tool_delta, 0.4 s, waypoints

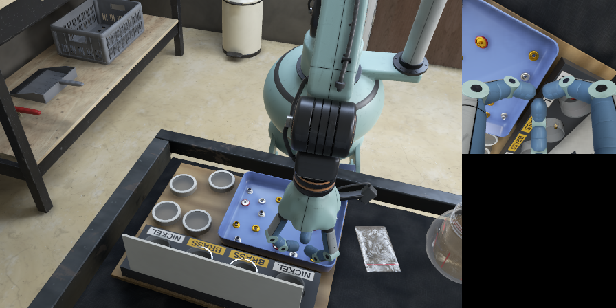R 118 606 454, 0 100 -1, -37 -1 -93, 11, tips 0 -13 132, 12 7 132, -12 7 132. Base. Camera 668, 0 66 75, 100 0 0

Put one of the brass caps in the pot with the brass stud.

R502411513501500510501t500500500i500500500m500500500 B500500500
